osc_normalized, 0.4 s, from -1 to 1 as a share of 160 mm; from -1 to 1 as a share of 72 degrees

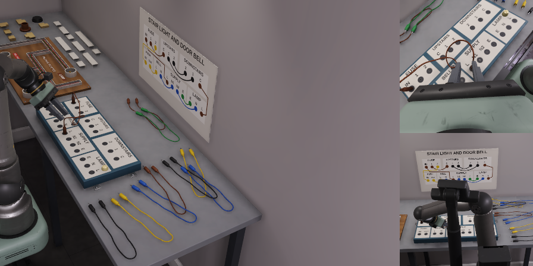R 319 220 107, 48 -48 -73, -70 -71 1, 26. Base. Camera -153 -1265 1168, 49 64 -59, 83 -55 9

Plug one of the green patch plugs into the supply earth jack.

[0.351, -0.064, 0.124, 0.162, 0.143, -0.083, 0.53, 0.000, 0.000, 0.000]
